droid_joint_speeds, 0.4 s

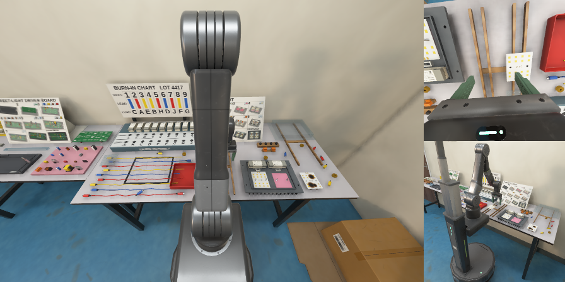R joints -1 28 117 -1 35 1, 387 -63 101, -1 -1 -100, -2 100 -1, 92. Torso joints 465. Base. Head 0 45. Camera -87 0 709, 71 0 -71, 0 -100 0

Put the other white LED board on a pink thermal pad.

[-0.33, 0.01, 0.01, 0.00, -0.03, 0.31, 0.17, 0.000, 0.000, 0.000, 0.000, 0.00, 0.00]
